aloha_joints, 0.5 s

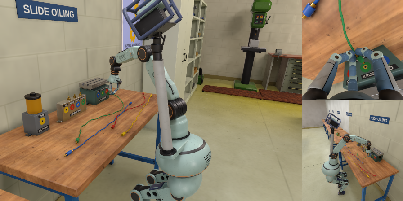R joints 14 20 80 7 63 -56, 539 -116 83, 10 3 -99, 76 64 10, 1, tips 0 -2 147, 12 9 145, -7 5 148. Torso joints 142. Base. Camera -528 1111 575, 48 -82 -32, -85 -52 5
[0.243, 0.355, 1.403, 0.114, 1.096, -0.980, 0.01, 0.000, -0.002, 0.147, 0.012, 0.009, 0.145, -0.007, 0.005, 0.148, 0.142, 0.000, 0.000, 0.000]

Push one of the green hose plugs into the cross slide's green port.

[0.238, 0.386, 1.353, 0.104, 1.120, -0.943, 0.13, 0.000, 0.019, 0.133, -0.008, -0.004, 0.131, 0.020, -0.011, 0.126, 0.142, 0.000, 0.000, 0.000]
